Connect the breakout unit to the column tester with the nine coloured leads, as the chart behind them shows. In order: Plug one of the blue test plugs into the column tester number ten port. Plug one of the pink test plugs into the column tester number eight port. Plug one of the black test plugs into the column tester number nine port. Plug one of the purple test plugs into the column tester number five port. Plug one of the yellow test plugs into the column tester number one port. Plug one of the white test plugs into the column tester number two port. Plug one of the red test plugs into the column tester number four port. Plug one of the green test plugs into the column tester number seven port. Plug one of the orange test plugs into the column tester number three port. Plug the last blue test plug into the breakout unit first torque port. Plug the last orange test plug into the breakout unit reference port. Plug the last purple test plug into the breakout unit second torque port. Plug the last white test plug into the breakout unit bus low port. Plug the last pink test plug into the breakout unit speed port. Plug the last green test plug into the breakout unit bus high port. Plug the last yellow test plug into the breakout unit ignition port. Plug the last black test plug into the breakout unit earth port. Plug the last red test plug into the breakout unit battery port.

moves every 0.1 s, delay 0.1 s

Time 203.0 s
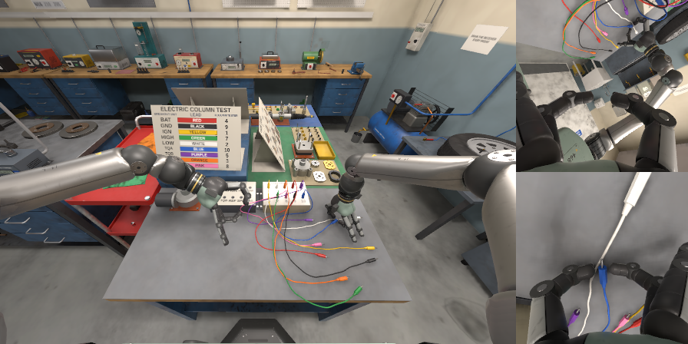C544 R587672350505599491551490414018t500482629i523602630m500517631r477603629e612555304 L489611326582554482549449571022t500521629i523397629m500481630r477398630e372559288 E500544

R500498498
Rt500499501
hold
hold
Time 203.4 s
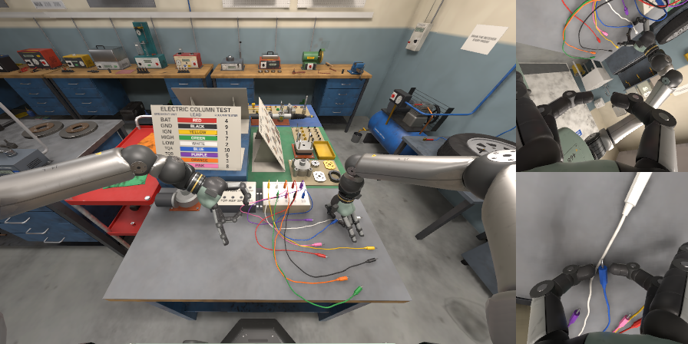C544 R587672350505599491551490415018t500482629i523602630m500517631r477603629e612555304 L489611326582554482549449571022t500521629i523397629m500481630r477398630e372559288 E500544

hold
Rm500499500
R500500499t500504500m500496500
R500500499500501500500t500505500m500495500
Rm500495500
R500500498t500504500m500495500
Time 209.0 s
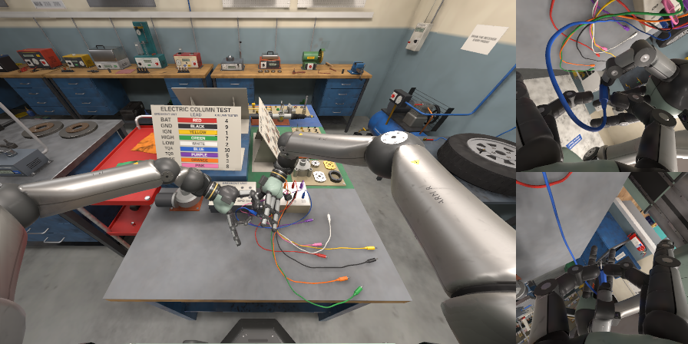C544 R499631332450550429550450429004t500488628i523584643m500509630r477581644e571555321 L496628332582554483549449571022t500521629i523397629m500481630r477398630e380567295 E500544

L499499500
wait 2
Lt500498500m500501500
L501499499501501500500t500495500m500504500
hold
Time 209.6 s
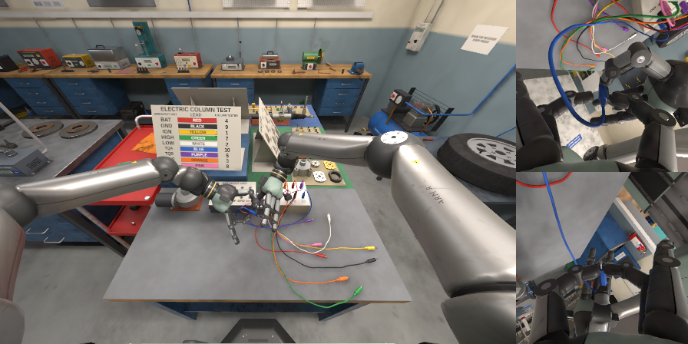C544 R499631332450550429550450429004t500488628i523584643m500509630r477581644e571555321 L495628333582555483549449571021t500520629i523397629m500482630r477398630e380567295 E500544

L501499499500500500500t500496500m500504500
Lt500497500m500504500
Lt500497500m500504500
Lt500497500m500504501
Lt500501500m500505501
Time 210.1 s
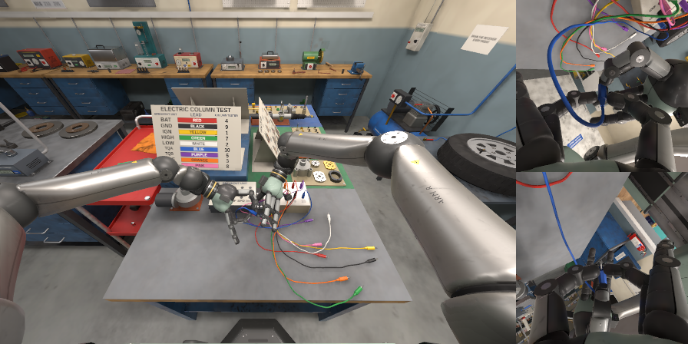C544 R499631332450550429550450429004t500488628i523584643m500509630r477581644e571555321 L495628333582554482549448570012t500516629i523397629m500487630r477398630e380567295 E500544

Lt500495496i500503503m500509494r500502502
Lt500488491i500506505m500519486r500504504
Lt500483487i500506505m500524479r500506505
L500499499t500484489i500506505m500524481r500506505
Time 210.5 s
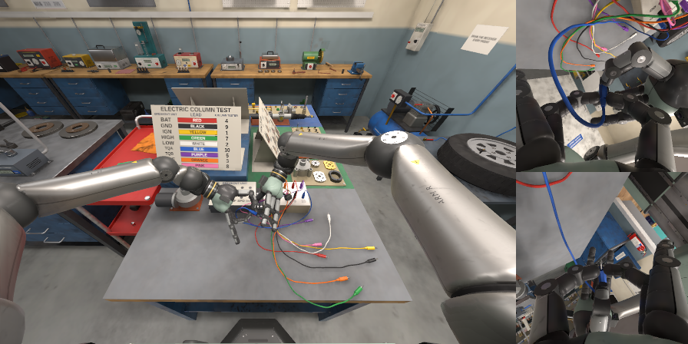C544 R499631332450550429550450429004t500488628i523584643m500509630r477581644e571555321 L495628333582555482549449570007t500514628i523401632m500490630r477400632e380567295 E500544

Lt500483489i500506505m500526480r500506505
Li500506505r500507505
Li500507505r500507505
hold
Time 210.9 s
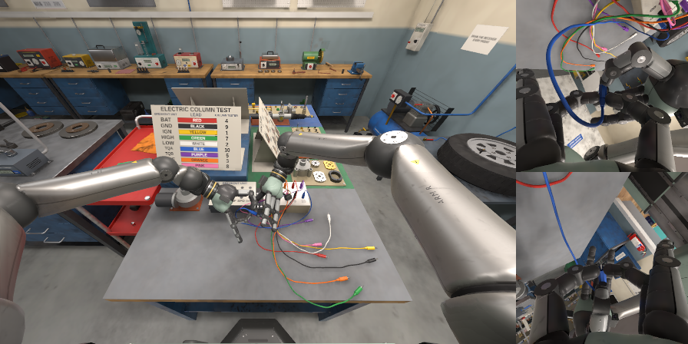C544 R499631332450550429550450429004t500488628i523584643m500509630r477581644e571555321 L495628333582555482549449570006t500513628i523407637m500489630r477408638e380567295 E500544

Rt500509495i500503499m500485491r500499500 L501499499r500505503
Rt500501500i500501500m500499500r500501500
Rt500499500m500500501r500501500 Li500502501r500503502
Ri500498501m500500499 Lt500484490m500527479r500503502
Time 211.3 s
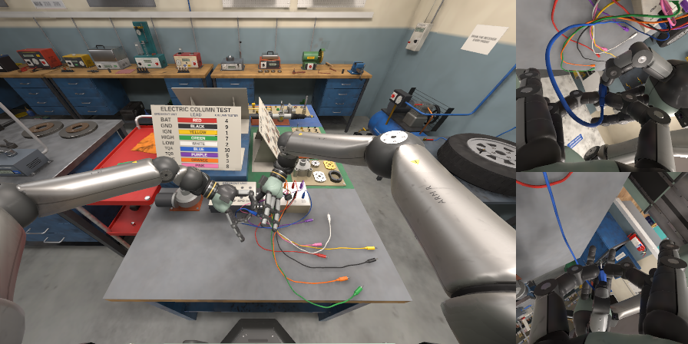C544 R499631332450550429550450429006t500487629i523585643m500510631r477581644e571555321 L495628333582555482549449570006t500513628i523411640m500489630r477414641e380567295 E500544

Rt500499499m500500499r500499500 Li500502501
Rt500499499i500499500m500501499r500501499 Li500503502m500527478r500501500
R504501499t500495500i500505497m500506500r500505497
R510502502t500493500i500512492m500507500r500513492
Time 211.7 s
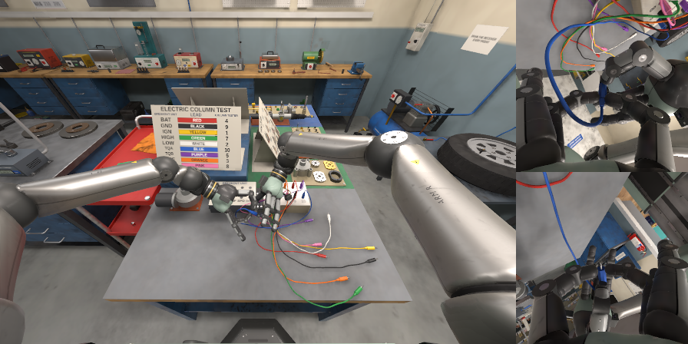C544 R499631332450550429550450429009t500485628i523583644m500512630r477581644e571555321 L495628333582554482549449570006t500513628i523414642m500489631r477416643e380567295 E500544

R520505504501500499500i500513491r500513491 L499499500500499501500r500503501
R532507502503501497500t500499500i500513490m500502500r500513491 L496500502499497502500i500499499r500504502
R541508493506501494500i500509493r500510492 L492500506497494504500
R544508479510501490500i500506495r500507494 L488499511495491507500i500500499r500504502
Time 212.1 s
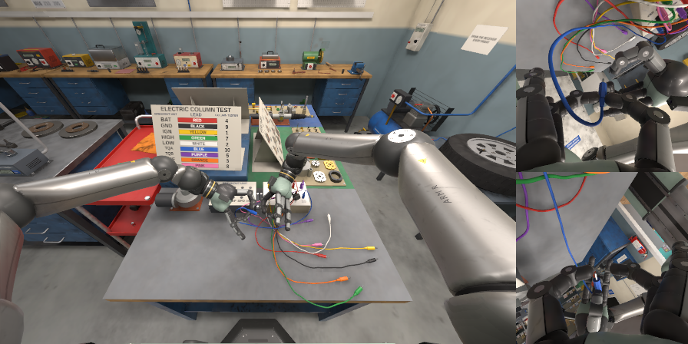C544 R510634333451554431547450427020t500480628i523597633m500518630r477596634e575554321 L494628334581556484548450572006t500513628i523416643m500489631r477419644e380566295 E500544

R545507470513502488500i500503497r500504496 L484498514494488509500i500502501
R546507467514502487500i500502498r500503498 L480499516494487511500i500504502
R543507467513502487500 L480499516493487511500i500505502
R541507468513502487500 L479500518493486511500
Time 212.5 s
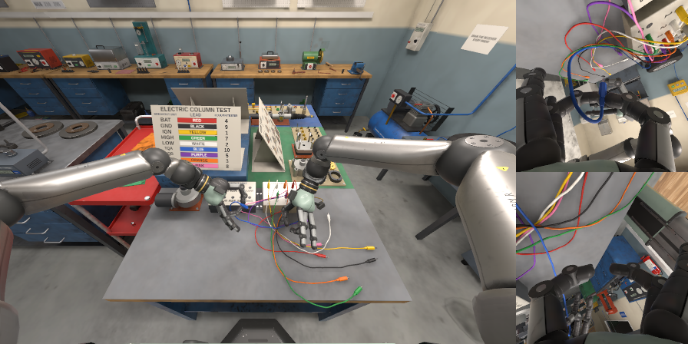C544 R526638323459571443538456419019t500481628i523602630m500517630r477602629e601552311 L486628340576564492541462583006t500513628i523417643m500489631r477422645e377563293 E500544

R542507468513502487500 L478500519493486511500
R543507468513501487500e533491470 L479500518493486510500i500502501m500527477
R543508468513501486500e530491471 L480499517494486511500e506487508
R543508467513502486500e527495470 L480499517493486511500
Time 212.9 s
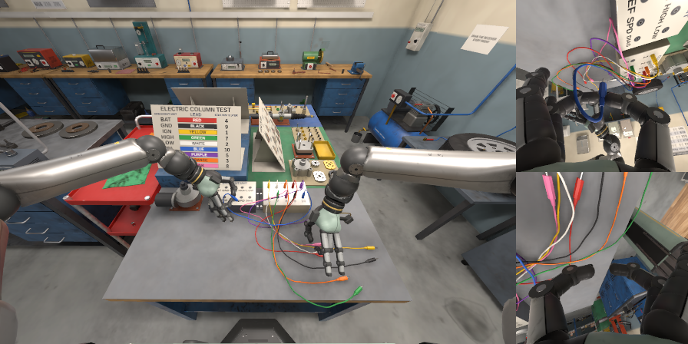C544 R547642308475589462527468409019t500481628i523602629m500517630r477603629e619548298 L476628350565576500525478594006t500513628i523422645m500489631r477422645e378559294 E500544

R543509467513502487500e527498468 L479499518493486511500
R542511469513502487500 L479502517493487511500
R538516473512502488500 L479500519494486511500t500483488m500528478
R531524480510501490500 L479500519493486511500
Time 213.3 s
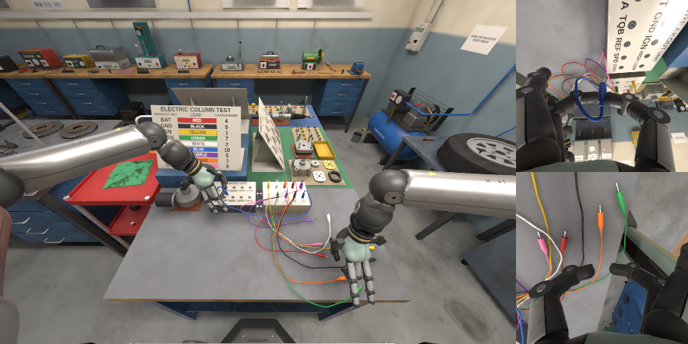C544 R566647296492598481519483403019t500481628i523602629m500517630r477603629e631548283 L466629358551586504508491599006t500513628i523423645m500489631r477422645e381555298 E500544

R522531490507501492500 L479499519493486511500
R510536501 L480500518493486511500
R503534506501500498500 L479502518494487511500
R499525506 L480506517494488510500
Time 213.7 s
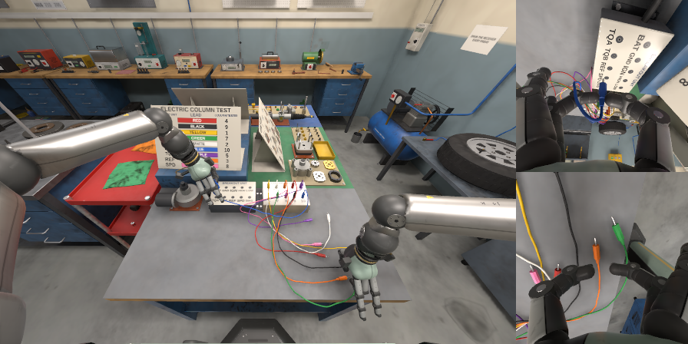C544 R574661293501599489516489402019t500481628i523602629m500517630r477603629e634554279 L457629366536593504487501599006t500513628i523423645m500489631r477422645e387551303 E500544

R499513503 L485511513495490508500
L491519506497493505500
R500500498 L495523502
L498520500500499501500
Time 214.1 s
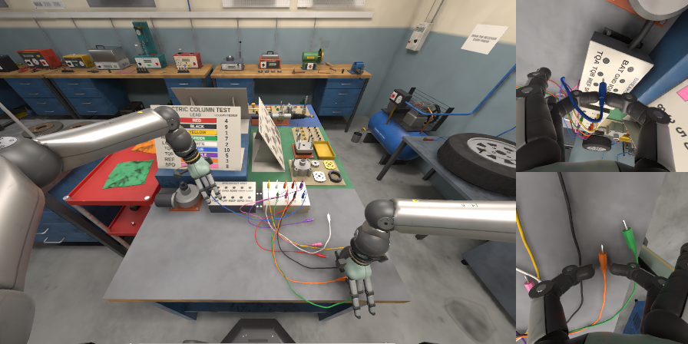C544 R574666294502599489517489402019t500481628i523602629m500517630r477603629e632557282 L451635371527596501474506596006t500513628i523423645m500489631r477422645e393550308 E500544

L500513499
L500506499
hold
hold
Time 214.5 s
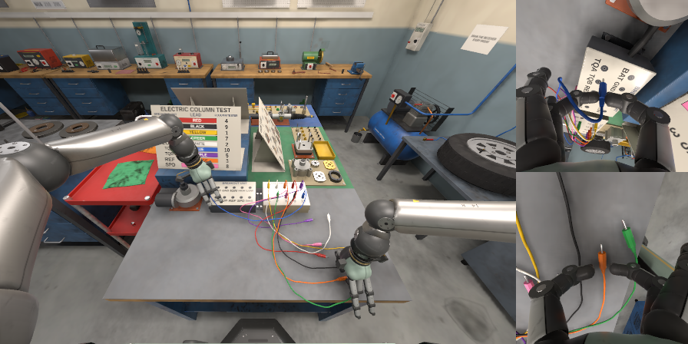C544 R574666294502599489516489402019t500481628i523602629m500517630r477603629e632557282 L451640371526596501474506596006t500513628i523423645m500489631r477422645e394553309 E500544

hold
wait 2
R498499500e499497504 L498499499
Re498496505
hold
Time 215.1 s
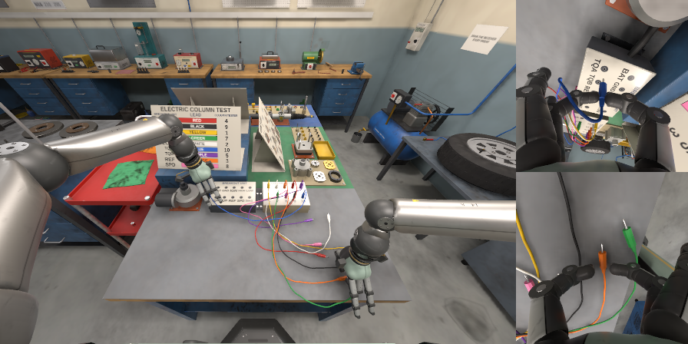C544 R573666294502599489516489402019t500481628i523602629m500517630r477603629e632557282 L450640371526596502474506596006t500513628i523423645m500489631r477422645e394553308 E500544

hold
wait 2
R502500499 L500501499
R504501498 L500503499
R505502497501501500500 L500504498
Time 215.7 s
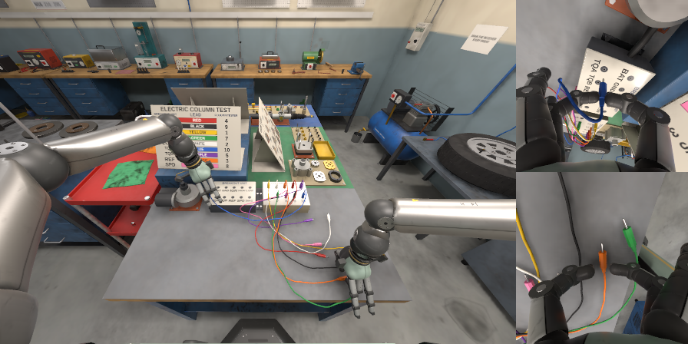C544 R574666294502599489517489402019t500481628i523602629m500517630r477603629e632556282 L450640371526596502474505596006t500513628i523423645m500489631r477422645e394554308 E500544

R505502497 L501504498
R503502497 L501504498501500500500
R501504499 L500504499
R500505499 L500504499
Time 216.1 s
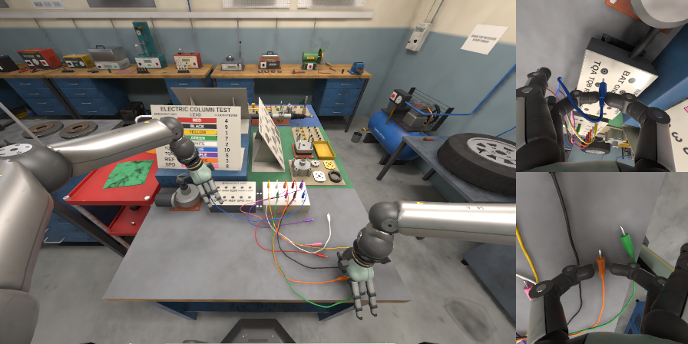C544 R576667294501600490516490402019t500481628i523602629m500517630r477603629e633557280 L451643371526597502474505596006t500513628i523423645m500489631r477422645e394555309 E500544

R500505499 L500505499
R500505499 L500505499
R499504499 L500505499
R499504499 L501505498501500500500
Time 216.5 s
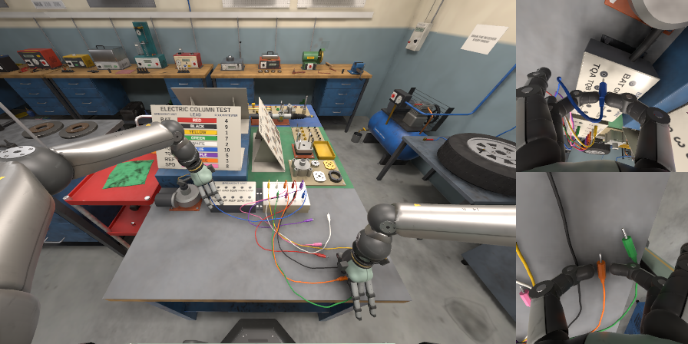C544 R576670294502599490516490402019t500481628i523602629m500517630r477603629e633558280 L451645371526596502474505596006t500513628i523423645m500489631r477422645e394556308 E500544

R499505499 L500504498
R500504499 L500504499
R500502499t500500501 L500504499
L500505499
